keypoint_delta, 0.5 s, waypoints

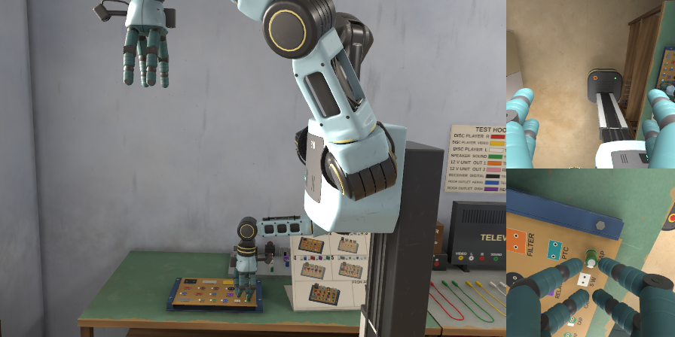R -12 639 1303, -4 100 -3, 28 -2 -96, 15, tips 19 -15 130, 19 15 130, -19 9 128, -19 -9 128. L -191 -28 772, 0 100 0, -4 0 100, 112, tips 19 66 131, 19 -66 131, -19 -66 131, -19 66 131. Base. Camera 702, 1 17 99, 100 -3 0

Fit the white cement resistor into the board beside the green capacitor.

R536451692488499510481500494t500497501i500503501m500509503r500491503 L500500500500500501500500501 B500500500
